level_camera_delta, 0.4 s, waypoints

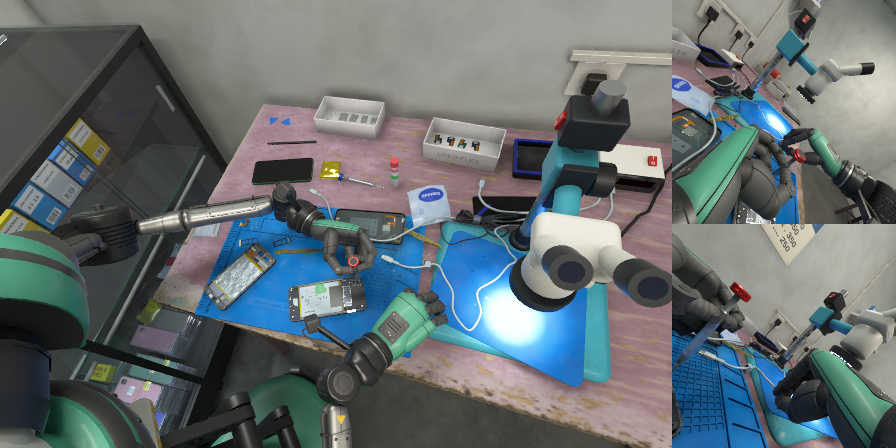R 61 646 214, 49 79 37, 56 -61 56, 0, tips 13 40 124, 22 48 125, 4 50 125, -12 51 122, -28 53 109. L -53 611 264, 23 16 -96, -97 -1 -24, 0, tips 19 -37 106, 19 -53 107, 6 -46 62, -10 -43 56, -22 -42 51. Camera 694, -13 84 52, 99 15 0

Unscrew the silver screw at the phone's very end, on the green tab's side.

R500500500500500500501t501503499i500502500m500500500r500500500l500501500 L503502500499472500501t500485492i503515489m500500501r500500500l500500500
